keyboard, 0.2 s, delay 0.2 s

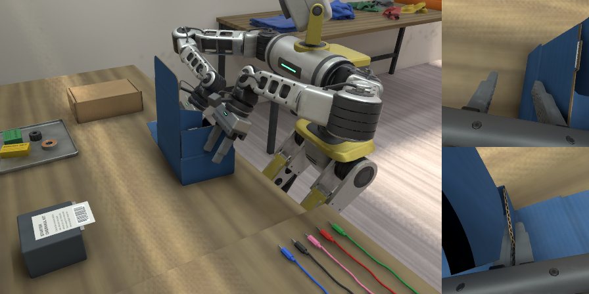R -148 571 1039, -63 75 -20, -32 -1 95, 3. L -13 498 814, -46 87 -17, -38 -2 92, 50. Base. Camera 607, 1 51 86, 100 -1 0

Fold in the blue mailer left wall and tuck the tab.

R> a1 w3 k1 q2 j1 x2 L> d1 r4 w2 k1 z3
